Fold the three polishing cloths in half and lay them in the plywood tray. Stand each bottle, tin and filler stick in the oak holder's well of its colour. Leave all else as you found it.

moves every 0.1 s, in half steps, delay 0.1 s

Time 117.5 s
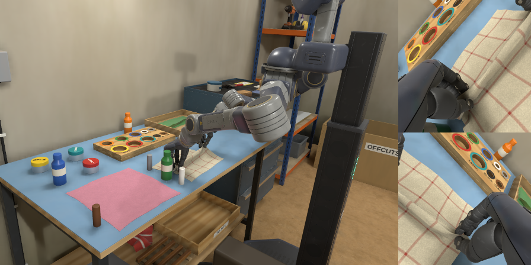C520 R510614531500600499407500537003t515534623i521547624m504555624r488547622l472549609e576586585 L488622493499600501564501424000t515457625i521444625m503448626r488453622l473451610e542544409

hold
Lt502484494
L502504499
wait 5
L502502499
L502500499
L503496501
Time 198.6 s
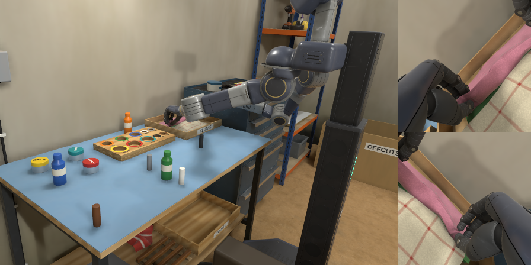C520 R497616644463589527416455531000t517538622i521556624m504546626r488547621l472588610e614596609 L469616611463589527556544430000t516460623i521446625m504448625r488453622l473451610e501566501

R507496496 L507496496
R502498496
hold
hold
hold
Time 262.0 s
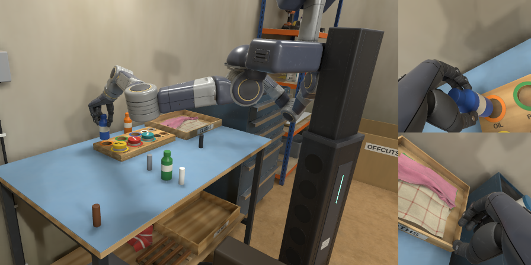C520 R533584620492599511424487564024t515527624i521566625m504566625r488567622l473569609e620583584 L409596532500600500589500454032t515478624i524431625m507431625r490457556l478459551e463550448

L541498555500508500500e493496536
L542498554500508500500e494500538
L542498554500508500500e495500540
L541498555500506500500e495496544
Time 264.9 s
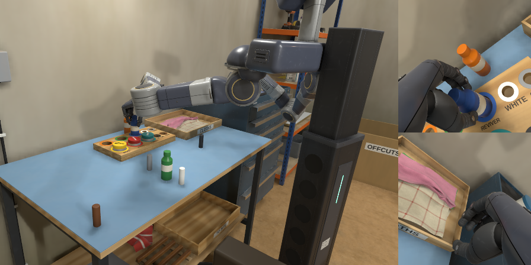C520 R534584620492599511424487564024t515527624i521566625m504566625r488567622l473569609e620583584 L431605563500600500581500441032t515478624i524431625m507431625r490457556l478459551e463553468

Lt503483496m500509497
hold
hold
hold
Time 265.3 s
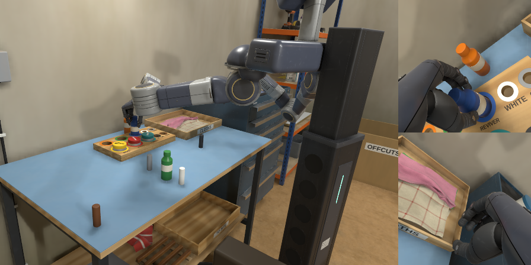C520 R534584620492599511424487564024t515527624i521566625m504566625r488567622l473569609e620583584 L431606563500600500581501441032t517478624i524431625m507431625r490457556l478459551e463553468

L502500499t501487498i499507499m499506498
Lt500496499i500502499m500502499
Lt500501500i500499500m500499500
Lt500502500i500498500m500498500
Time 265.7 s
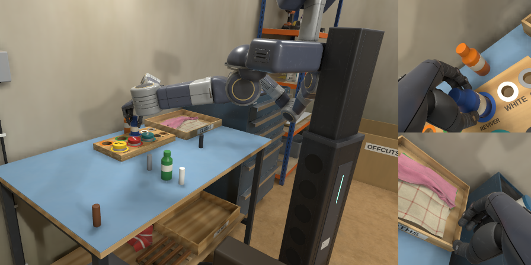C520 R534584620492599511424487564024t515527624i521566625m504566625r488567622l473569609e620583584 L431606563500600500581501441035t517480624i524430625m507430625r490457556l478459551e463553468

Lt500503500i500497500m500497500
Lt500504500i500496500m500496500
Lt499510500i500488500m500488500r500502504l500501504
Lt499508500r500501504l500501503
Lt499505500r500502507l501502506
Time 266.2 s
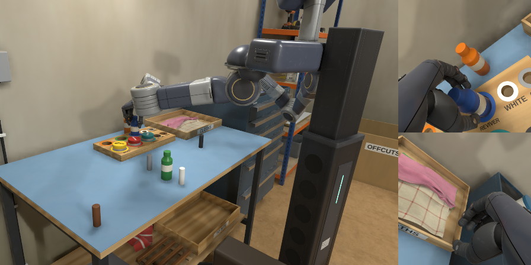C520 R534584620492599511424487564024t515527624i521566625m504566625r488567622l473569609e620583584 L431606563500600500581500441051t516487625i524421626m507421625r490458558l478459553e463553468

Ll501500503
Lr500500503l500500503
Lr500500502l500500502
Lr500500502
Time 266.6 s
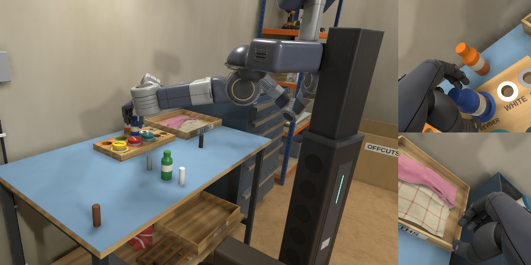C520 R534584620492599511424487564024t515527624i521566625m504566625r488567622l473569609e620583584 L431606563500600500581500441058t515490625i524417625m507417625r490459565l478460558e463553468

hold
Lr500500501l501500501
L502492499r500500501
L502486499
L503478498
L503468498
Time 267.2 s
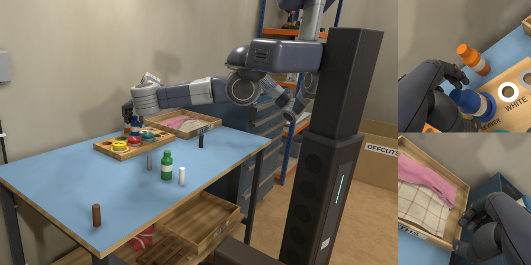C520 R534584620492599511424487564024t515527624i521566625m504566625r488567622l473569609e620583584 L431604563500600500581500441058t515490625i524417625m507417625r490459566l479460559e462552468

L502460499
L502456499
L502460499
L502466499
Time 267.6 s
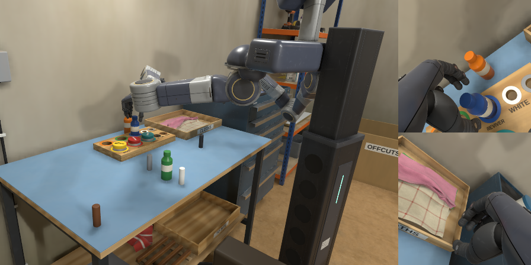C520 R534584620492599511424487564024t515527624i521566625m504566625r488567622l473569609e620583584 L431596563500600500581501441058t515490625i524417625m507417625r490459566l479460559e462548468

L502474499
L502484499e499486505
L502492499
hold
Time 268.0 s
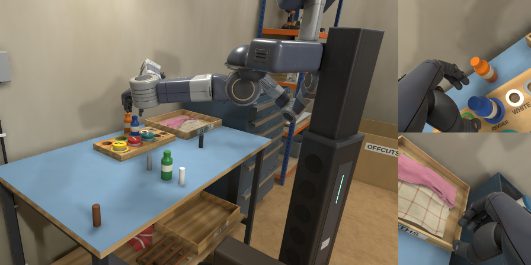C520 R534584620492599511424487564024t515527624i521566625m504566625r488567622l473569609e620583584 L431591563500600500581501441058t515490625i524417625m507417625r490459566l479460559e461546468

hold
hold
L499496503
L497494506
L492490514
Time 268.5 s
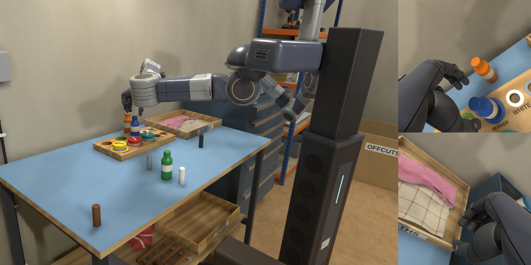C520 R534584620492599511424487564024t515527624i521566625m504566625r488567622l473569609e620583584 L430591563500600500581500441058t515490625i524417625m507417625r490459566l479460559e461546469

L486488524499500498500
L480492534
L475496542
L469500547
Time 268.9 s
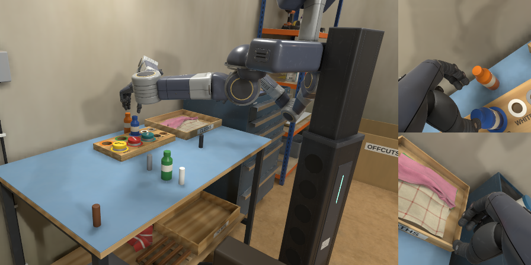C520 R534584620492599511424487564024t515527624i521566625m504566625r488567622l473569609e620583584 L427589570501600500581499441058t515490625i524417625m507417625r490459566l479460559e463544478

L467500551
L469502547
L474508540
L486520524
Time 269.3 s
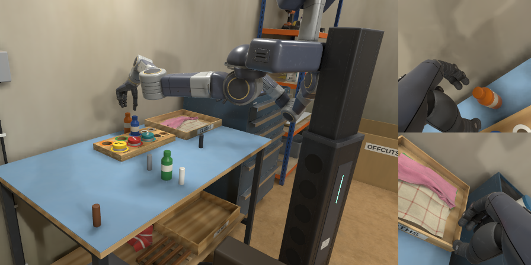C520 R534584620492599511424487564024t515527624i521566625m504566625r488567622l473569609e620583584 L419590581501600499581499441058t515490625i524417625m507417625r490459566l479460559e467544492

L494532510e510508522
L498538501
L501538497
L502538496
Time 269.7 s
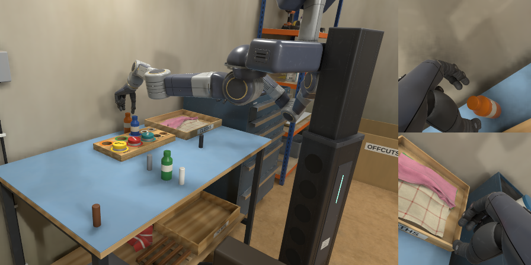C520 R534584620492599511424487564024t515527624i521566625m504566625r488567622l473569609e620583584 L418598583501600500581499441058t515490625i524417625m507417625r490459566l479460559e468547494

L503538498
L503536498
L502530499
L501522497
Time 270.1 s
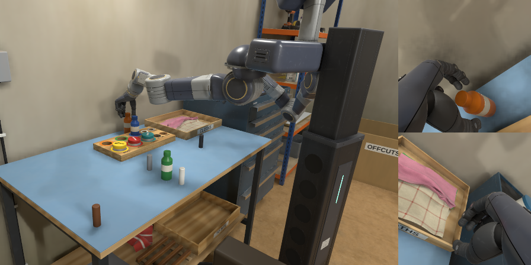C520 R534584620492599511424487564024t515527624i521566625m504566625r488567622l473569609e620583584 L418606583501600500581499441058t515490625i524417625m507417625r490459566l479460559e469551495

L503512498
L503504498
hold
hold
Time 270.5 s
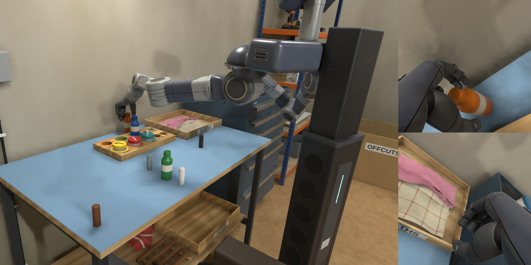C520 R534584620492599511424487564024t515527624i521566625m504566625r488567622l473569609e620583584 L418609583501600500581499441058t515490625i524417625m507417625r490459566l479460559e470552495

Lt500496500i500504500m500504500
Lt500495500i500505500m500505500
Li500505500m500505500
Lt500496500i500505500m500505500
Lt500496500i500505500m500505500
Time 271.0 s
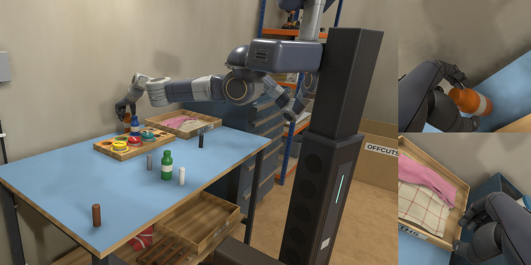C520 R534584620492599511424487564024t515527624i521566625m504566625r488567622l473569609e620583584 L418609583501600500581499441049t515486625i524422625m507422625r490459566l479460559e470552495

Lt500496500i500505500m500505500
Lt500496500i500505500m500505500
Lt500496500i500505500m500505500
Lt500495500i500505500m500505500
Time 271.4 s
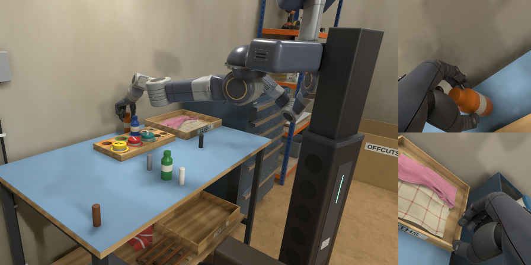C520 R534584620492599511424487564024t515527624i521566625m504566625r488567622l473569609e620583584 L418609583501600500581499441038t515481625i524428625m506428625r490459566l479460559e470552495

Lt499500500i500506500m500505500
Lt500495499i499502499m500502499
Lt501488497i499504498m500504498r500500498l500500498
Lt502480495i499506498m499506497r500500497
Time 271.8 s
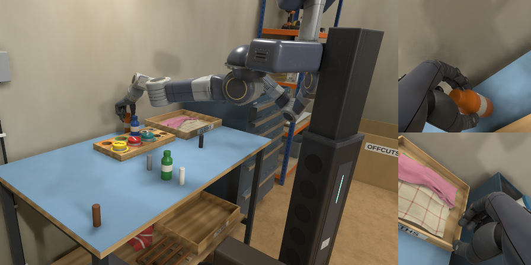C520 R534584620492599511424487564024t515527624i521566625m504566625r488567622l473569609e620583584 L418609583501600500581499441035t515481625i524431625m507431625r490459566l479460559e470552495

Lt501482496i499508498r500500497l501500497
Li499509498m500508497r500500497
Lr500500497l501499498
Lr500500497l500500498
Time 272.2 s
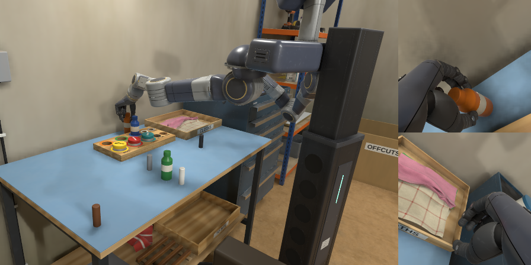C520 R534584620492599511424487564024t515527624i521566625m504566625r488567622l473569609e620583584 L418609583501600500581499441032t515478624i524430625m506431625r490460562l479460556e470552495

Lr500500497l500500498
hold
Lr500499497l500499498
hold
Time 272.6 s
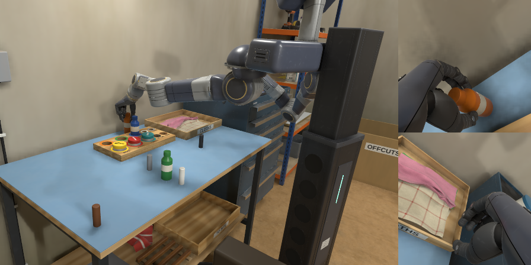C520 R534584620492599511424487564024t515527624i521566625m504566625r488567622l473569609e620583584 L418609583501600500581499441032t515478624i524431625m507431625r490459558l479460553e470552495

hold
Lr500499499l500499498
hold
hold
Lr500499499
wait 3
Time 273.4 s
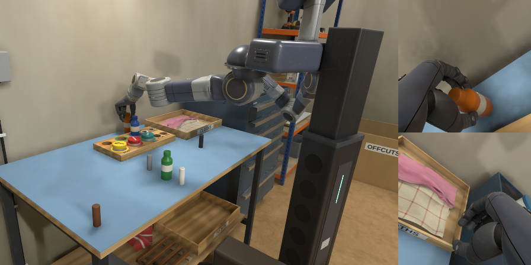C520 R534584620492599511424487564024t515527624i521566625m504566625r488567622l473569609e620583584 L418609583501600500581499441032t515478624i524431625m507431625r490457556l478458550e470552495

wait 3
L502494496
L502488496
L502478496501500502500
L503470498
L501466497
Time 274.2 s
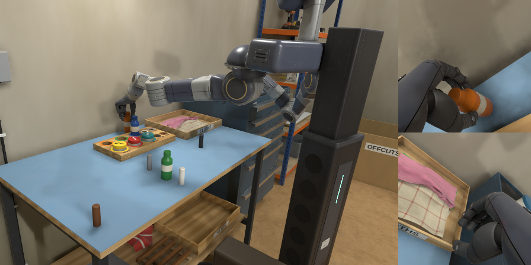C520 R534584620492599511424487564024t515527624i521566625m504566625r488567622l473569609e620583584 L418606583500600500581500441032t515478624i524431625m507431625r490457556l478458550e469551494

L501464497
L500466493e496480500
L497470486
L488478475
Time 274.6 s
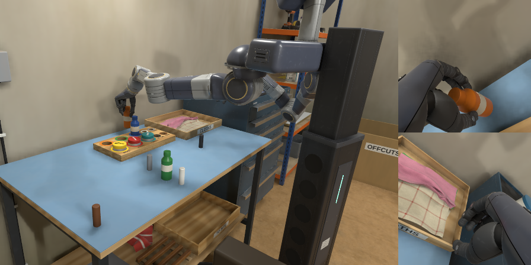C520 R534584620492599511424487564024t515527624i521566625m504566625r488567622l473569609e620583584 L417599582500600500581500441032t515478624i524431625m507431625r490457556l478458550e467547492

L483488462
L476494454
L473496449
L474496446
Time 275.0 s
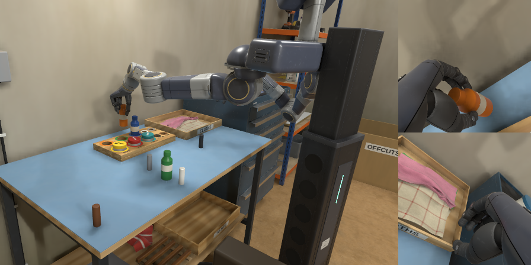C520 R534584620492599511424487564024t515527624i521566625m504566625r488567622l473569609e620583584 L412597574500600500581500441032t515478624i524431625m507431625r490457556l478458550e465548484

L474496446e490498462
L478498446
L483496445
L490498446
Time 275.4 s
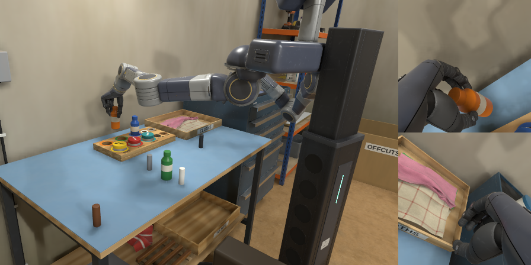C520 R534584620492599511424487564024t515527624i521566625m504566625r488567622l473569609e620583584 L406597562500600500581500441032t515478624i524431625m507431625r490457556l478458550e462548474

L496498445
L502498443
L507498443
L510500446e502504448
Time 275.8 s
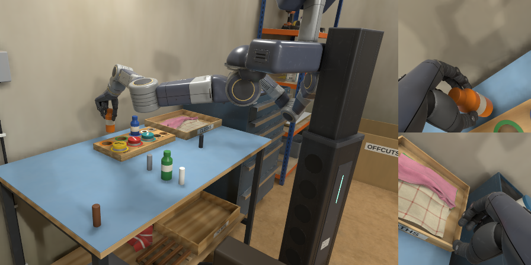C520 R533584620492599511424487564024t515527624i521566625m504566625r488567622l473569609e620583584 L405597550500600500581500441032t515478624i524431625m507431625r490457556l478458550e462550462

L510500446e503502450
L509500447e505504453
L510500448
L510498453
